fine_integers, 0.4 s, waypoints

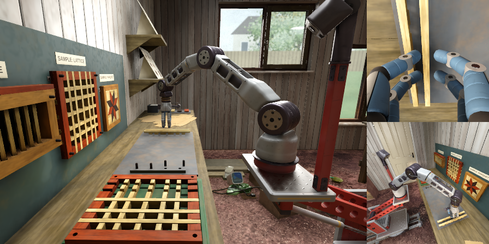R 776 -498 922, 0 0 -100, 1 100 0, 18, tips 19 -17 147, 18 17 146, -18 17 147, -18 -18 147. Camera 657 808 1245, 1 -97 -23, -100 -1 0
77591,-49836,92220,-84,-31391,-16,1843,1852,-1739,14689,1842,1704,14617,-1842,1745,14679,-1842,-1756,14667

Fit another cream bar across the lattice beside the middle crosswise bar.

77561,-49666,88424,-86,-31394,26,1851,1851,-1737,14693,1842,1736,14627,-1842,1736,14683,-1842,-1745,14672
